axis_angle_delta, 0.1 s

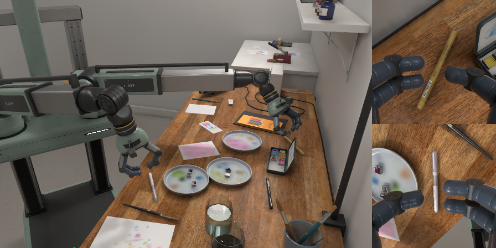R 570 197 96, 8 25 -96, -22 -94 -26, 21, tips 0 -20 130, 12 18 130, -12 18 131. L 570 805 58, 63 23 -74, 14 -97 -18, 22, tips 0 20 130, 12 -18 131, -12 -19 131. Camera 1268 -38 639, -78 42 -47, 48 88 -1

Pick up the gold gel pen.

right position: 0.0 0.0 0.0; gripper: 2.1; thumb: 0.0 0.0 0.0; index: 0.0 0.1 0.0; middle: 0.0 0.0 -0.1
left position: 0.2 0.0 -0.3; gripper: 2.2; thumb: 0.0 0.0 0.0; index: 0.0 -0.1 0.0; middle: 0.0 0.0 0.0
